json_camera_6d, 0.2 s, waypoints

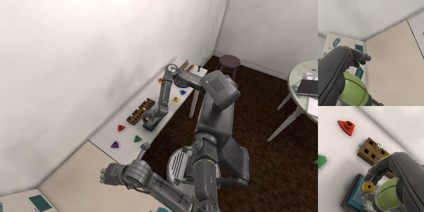R -80 121 1221, 0 65 76, -84 -41 35, 17, tips 14 31 124, 23 64 125, 6 64 124, -10 43 56, -22 42 51. L -156 288 681, 0 64 77, 94 25 -21, 96, tips 15 12 123, 21 -106 124, 4 -106 125, -13 -107 122, -28 -104 102. Base. Camera 1087, 0 -64 -77
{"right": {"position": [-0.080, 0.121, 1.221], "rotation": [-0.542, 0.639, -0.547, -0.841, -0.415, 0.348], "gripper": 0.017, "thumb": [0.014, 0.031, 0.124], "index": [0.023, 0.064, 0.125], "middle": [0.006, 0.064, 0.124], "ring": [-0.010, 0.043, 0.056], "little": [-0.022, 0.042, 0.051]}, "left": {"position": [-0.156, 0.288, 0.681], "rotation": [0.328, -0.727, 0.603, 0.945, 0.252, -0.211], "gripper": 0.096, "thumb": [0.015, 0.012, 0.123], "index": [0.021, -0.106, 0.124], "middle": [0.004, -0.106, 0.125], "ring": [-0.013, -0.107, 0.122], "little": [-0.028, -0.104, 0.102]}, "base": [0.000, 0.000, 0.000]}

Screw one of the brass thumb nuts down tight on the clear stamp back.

{"right": {"position": [-0.080, 0.121, 1.221], "rotation": [-0.837, 0.415, -0.357, -0.547, -0.638, 0.541], "gripper": 0.002, "thumb": [0.017, 0.043, 0.121], "index": [0.023, 0.059, 0.124], "middle": [0.006, 0.060, 0.123], "ring": [-0.011, 0.042, 0.056], "little": [-0.021, 0.042, 0.051]}, "left": {"position": [-0.156, 0.288, 0.681], "rotation": [0.329, -0.726, 0.604, 0.944, 0.252, -0.210], "gripper": 0.096, "thumb": [0.015, 0.012, 0.123], "index": [0.021, -0.106, 0.124], "middle": [0.004, -0.106, 0.125], "ring": [-0.013, -0.107, 0.122], "little": [-0.028, -0.104, 0.102]}, "base": [0.000, 0.000, 0.000]}
